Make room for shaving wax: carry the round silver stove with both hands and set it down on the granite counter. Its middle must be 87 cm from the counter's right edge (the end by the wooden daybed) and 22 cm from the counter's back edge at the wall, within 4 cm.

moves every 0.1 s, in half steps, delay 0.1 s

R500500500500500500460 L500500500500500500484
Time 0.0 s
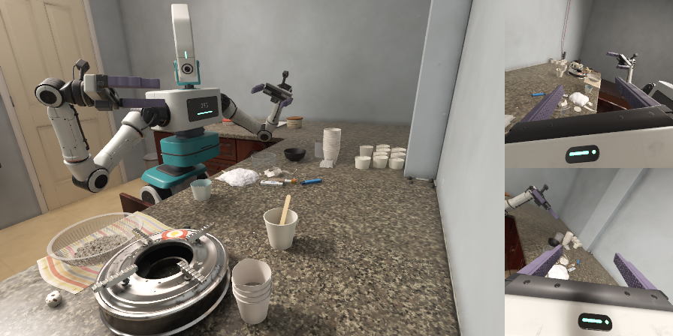C519 R437506440597507523524459412128e363571452 L516517529461507408416456532128e518574627

R506504493500504500500 L499502496502500498500
R517510481502508498500 L497506487504500499500
R533518462507516495500 L494512472509498498500
R548528443510524494500 L489516457512496494500
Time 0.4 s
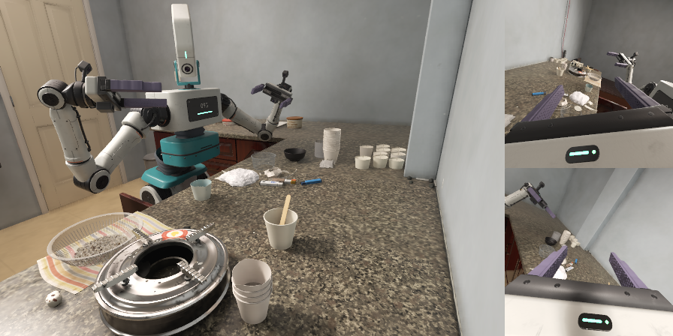C519 R440507437598506519520460410094e364572453 L516518527461510408416456531115e519573626

R555534430512530494500 L487520448514496493500
R554534426513534495500 L486522444516498493500
R549534427517534496500 L486522444516498491500
R543534428519532498500 L484522443514498491500
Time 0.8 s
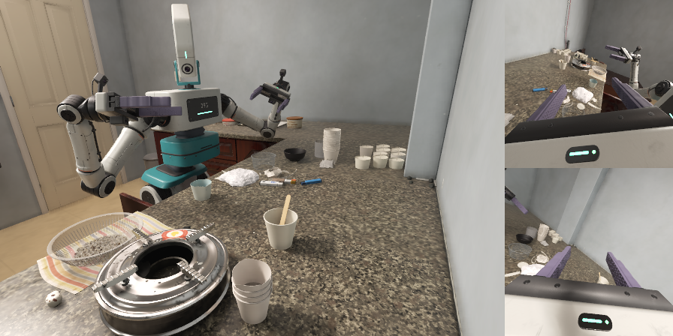C519 R453516421600501494494470405088e365579458 L513523513464524410413458524112e524566619

R538532431519532498500 L486522444512498490500
R533532434520532500500 L486520444512498490500
R527530436522532503500 L486520444513498489500
R522528437522532503500 L484520443511498488500
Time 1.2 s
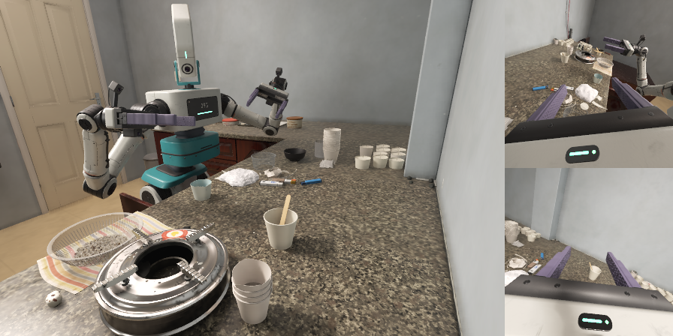C519 R460522408596504474475483405088e365580459 L510528502467534412410462520112e527562612

R517528440522530503500 L484520445508498490500e501486449
R513526443524530503500 L484520445508500490500
R508524446525528506500 L484520443507500487500
R503524449525528508500 L486520444505500487500
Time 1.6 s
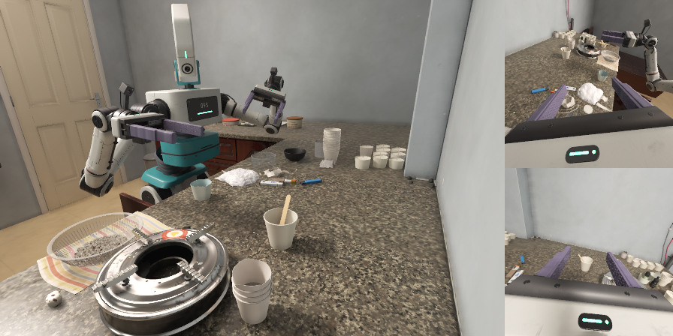C519 R464528395588513455454498411088e365577456 L506532490470543415407468517112e528558600

R501524451525526508500 L484520445505500487500
R498524452525526508500 L484520445503500488500
R494524456524526510500 L482520445501502488500
R489524457526524512500 L484520445501502488500
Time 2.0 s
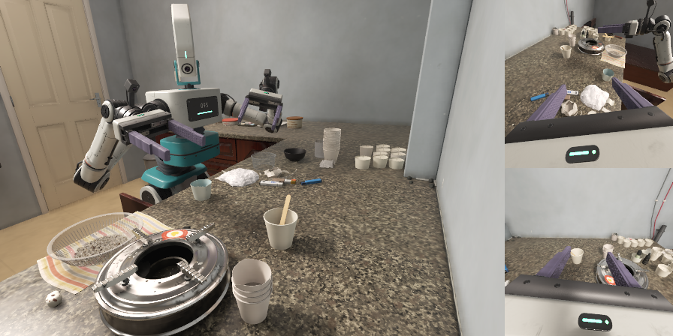C519 R464533384577528442437511423088e366569450 L503537477474548416404477516112e527554590

R485522458526524512500 L484522445500500490500
R481522459526524512500 L484522445498500491500
R479524458526522514500 L484522445498500491500
R474524459523522515500 L484524445498500491500
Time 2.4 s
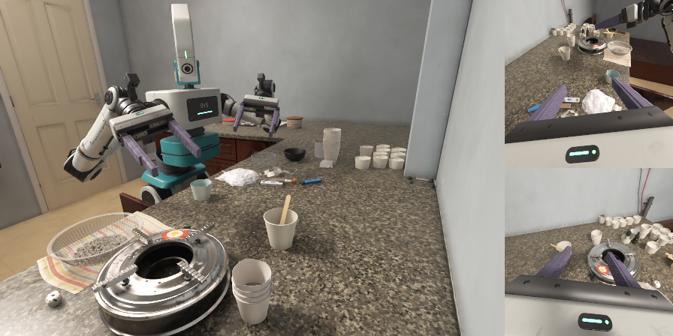C519 R461539375562547437423518439088e367557443 L499542465477550417403484517112e524553581

R468524458523524515500 L484524445498500491500
R465524455523524515500e521450478 L483524447497500493500
R461526452523522515500e539476480 L483526447499500494500
R458530452523522517500 L483528447499500496500
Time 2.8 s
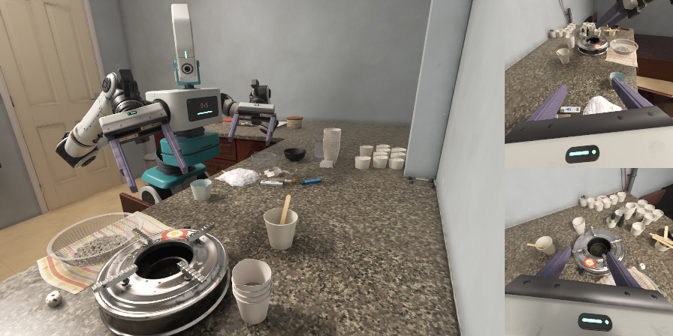C519 R453544365544564437412518457088e369544437 L496547453480551416402490518112e520552573

R454532449522522519500 L483528447497500495500
R455532447520522519500 L485528449
R458534448515516516500 L487526456
R466534451508510512500 L489522465498500500500
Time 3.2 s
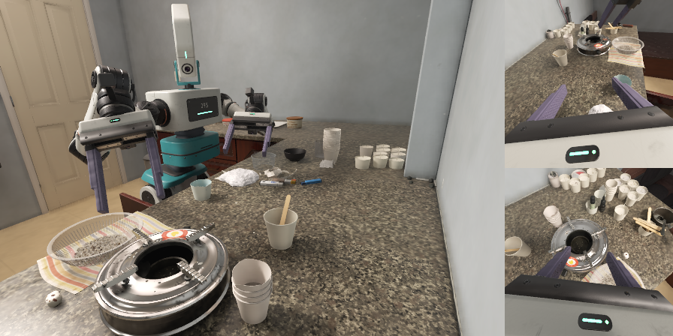C519 R442552352523580445404510475088e383541433 L492554440481551416402493518112e514552564

R478530462503504507500 L494518474
R491522475 L497512485
R499512487 L499506494
L500502498
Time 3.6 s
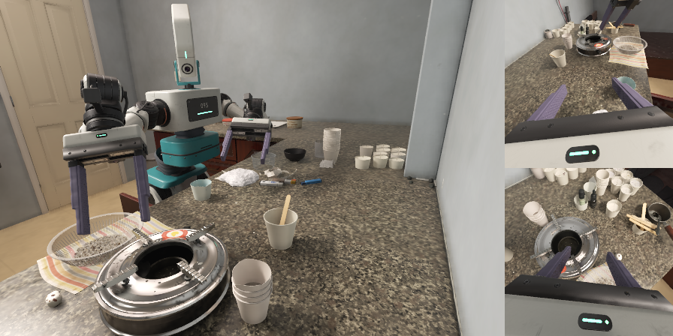C519 R439557346519582446403507477088e386540433 L491557436481550415402494519112e512553562

hold
hold
R500502498
R501514494500502500500 L500500500
R503530488
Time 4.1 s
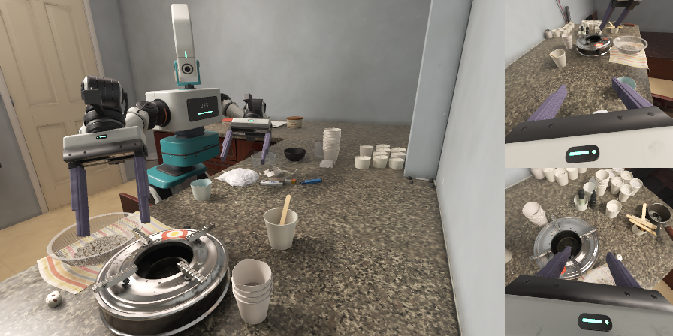C519 R440558346519581445403507477088e386541433 L491557436481550415402494518112e511553562

R507546479500506500500
R507556471500508500500
R509554469
R508546473
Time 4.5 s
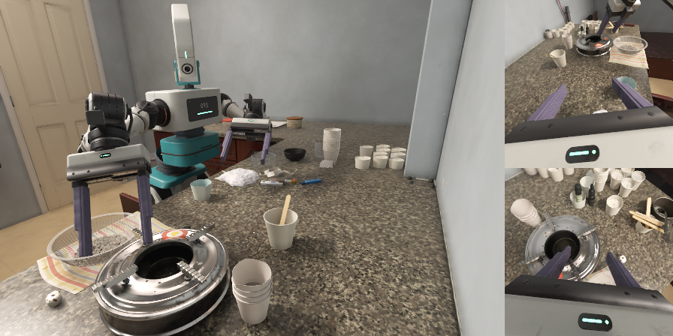C519 R441567342517582445402507481088e388543433 L491557436481550415402494518112e511553562

R504530480
R503516488500500502460
R502506492500500500460
R503504497500500500460
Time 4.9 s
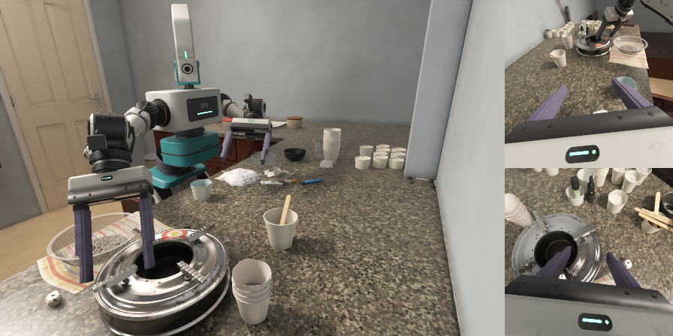C519 R442574337516582445402507481088e392544433 L491557436481550415402494518112e511553562

R500502500500500500460
R502500500500500500460
R502500500500500500490
R502500500500500502490
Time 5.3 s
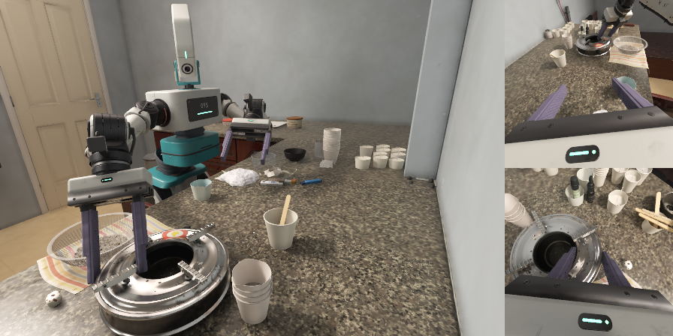C519 R442574337516582445402507481064e392544433 L491557436481550415402494518112e511553562

R504492501498500508490
R506486501497500512500 L500500500
R506488501497500512500
hold
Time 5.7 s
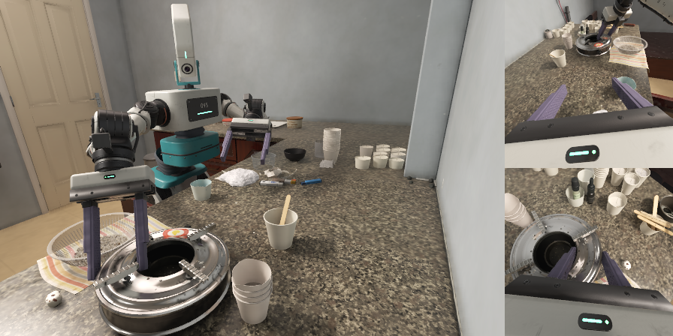C519 R443573337513582444402503481064e394543433 L491557436481550415402494518112e511553562

hold
hold
hold
hold
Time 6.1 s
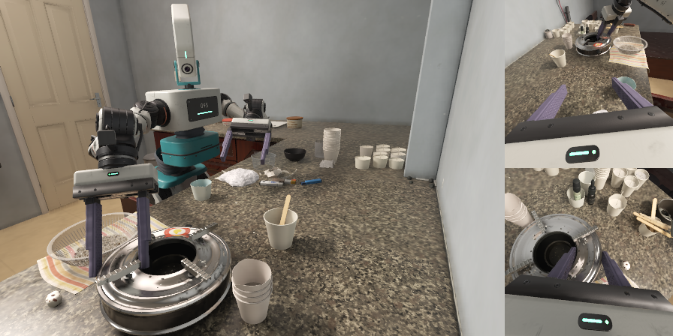C519 R443572337512582444402502481063e395543433 L491557436481550415402494518112e511553562

hold
hold
hold
hold
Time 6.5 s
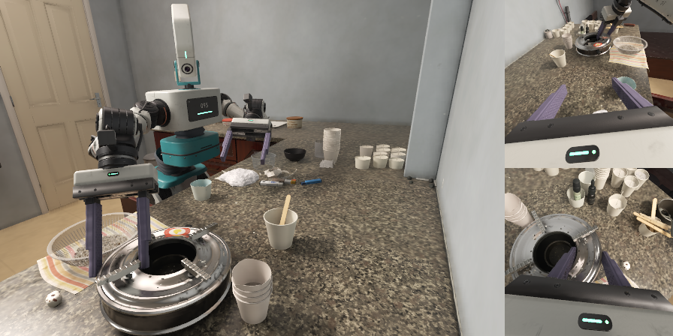C519 R443572337512582444402502481063e395543433 L491557436481550415402494518112e511553562

hold
hold
hold
hold
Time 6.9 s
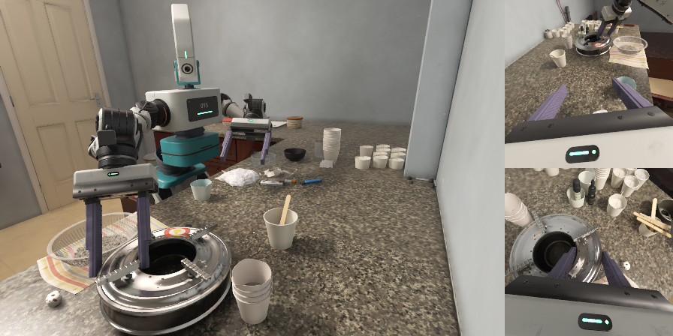C519 R443572337512582444402502481063e395543433 L491557436481550415402494518112e511553562

R503500507
R508500518
R518502537
R525500553502500502500
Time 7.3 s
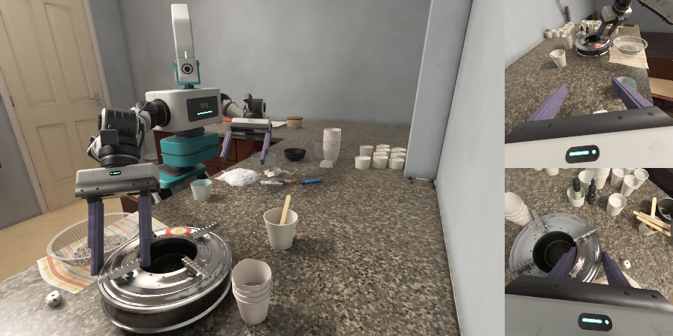C519 R444572339511582444402501482063e394544433 L491557436481550415402494518112e511553562

R528500566502502502500
R530500574500504502500e488522506
R530500578500506502500
R528500578502508502500
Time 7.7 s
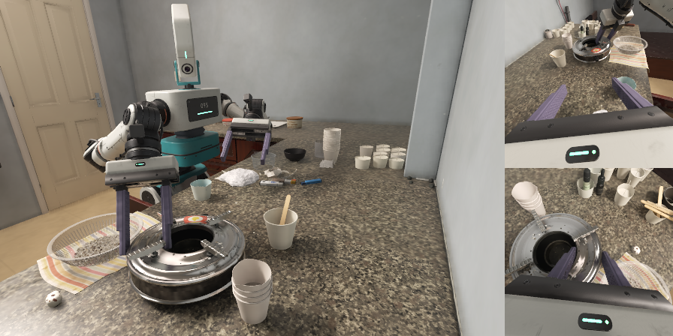C519 R449572352510582443401502485063e390548434 L491557436481550415402494518112e511553562

R525500579502508502500e498500500
R524500575502506502500e497490497
R514500546e498490498 Le511486505
R505500515e500494498 Le524468514
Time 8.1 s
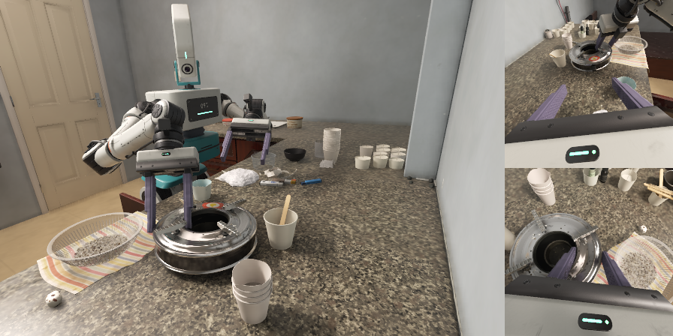C519 R455572370506582442400502492063e388549434 L491557436481550415402493519112e512552562

Le528454512
Le526450512
Le522450511
R504500517500500502500 L498502498e515458507
